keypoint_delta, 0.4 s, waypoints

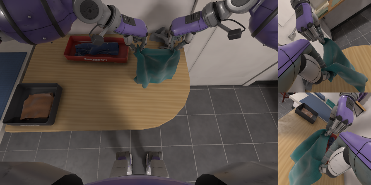R 129 390 356, -9 99 7, -99 -10 12, 0, tips 14 38 123, 17 53 124, 7 45 62, -10 43 56. L -4 390 349, 8 99 8, -97 10 -23, 0, tips 14 -40 124, 16 -55 125, 7 -45 62, -10 -44 56. Base. Head 0 66. Camera 639, 0 91 41, 100 0 0

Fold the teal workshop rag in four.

R476478470499500481499500481t502513495i502486494m500500501r500500500 L471479473503500482504500480t503484494i503516493m500501500r500500500 B500500500 E500499
